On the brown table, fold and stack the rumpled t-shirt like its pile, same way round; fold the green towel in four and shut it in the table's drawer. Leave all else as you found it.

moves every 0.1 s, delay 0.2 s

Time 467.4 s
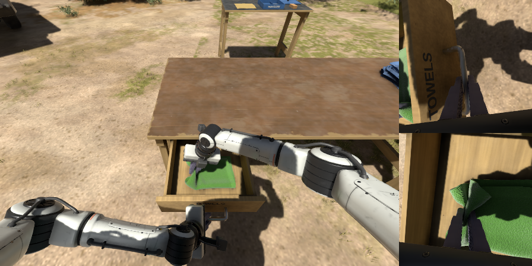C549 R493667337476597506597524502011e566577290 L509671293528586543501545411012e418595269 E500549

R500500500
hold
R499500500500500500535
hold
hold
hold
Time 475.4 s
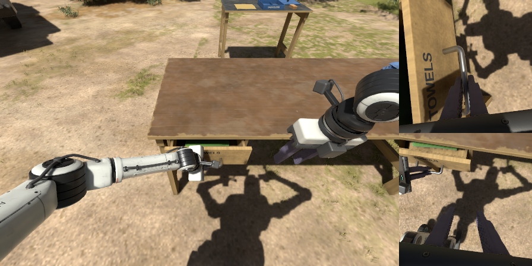C549 R563604314491597521600508503046e631542258 L509671349529586541501543410012e431581287 E500549

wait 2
L501502505
L501502507
L501502508
L501502508
L501502508
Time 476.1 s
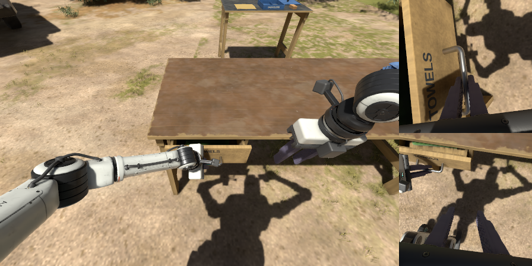C549 R563604314491597521600508503046e631542258 L509671350529586542501543410012e432581287 E500549

L501502508
L501502508
L501502507
L501502507
L501502508
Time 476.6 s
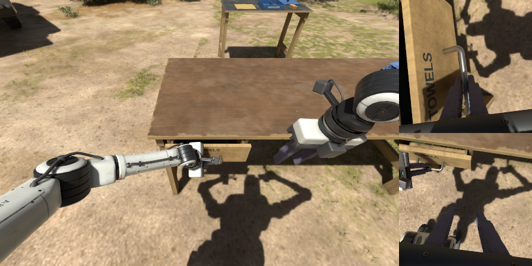C549 R563604314491597521600508503046e631542258 L509671352529586542501543410012e433581287 E500549

L501502508501500501500
L501502508
L501502508
L501502508
L501502508501500500500
